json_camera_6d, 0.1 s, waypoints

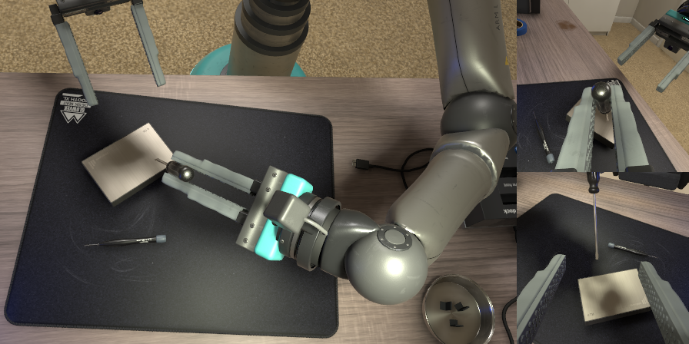R -165 -107 540, 29 94 20, -92 33 -23, 74. L -84 -1 467, -85 -36 38, 40 -91 5, 14. Camera 632, 16 -37 -92
{"right": {"position": [-0.165, -0.107, 0.540], "rotation": [0.281, 0.114, -0.953, -0.916, 0.329, -0.231], "gripper": 0.074}, "left": {"position": [-0.084, -0.001, 0.467], "rotation": [-0.328, -0.195, -0.924, 0.403, -0.914, 0.050], "gripper": 0.014}}

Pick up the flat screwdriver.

{"right": {"position": [-0.168, -0.090, 0.553], "rotation": [0.108, 0.207, -0.972, -0.994, 0.046, -0.100], "gripper": 0.074}, "left": {"position": [-0.076, 0.029, 0.449], "rotation": [-0.439, -0.228, -0.869, 0.374, -0.926, 0.054], "gripper": 0.000}}
